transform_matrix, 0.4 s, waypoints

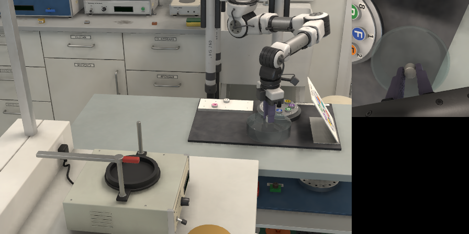R 767 124 73, -1 1 -100, 88 47 0, 22. Camera 2354 98 909, -87 -17 -47, -17 98 -4
matrix: -0.475 0.880 -0.011 0.767 0.880 0.475 0.013 0.124 0.017 -0.003 -1.000 0.073; gripper: 0.022

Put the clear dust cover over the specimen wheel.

matrix: -0.474 0.880 -0.011 0.762 0.880 0.475 0.013 0.125 0.017 -0.003 -1.000 0.128; gripper: 0.018
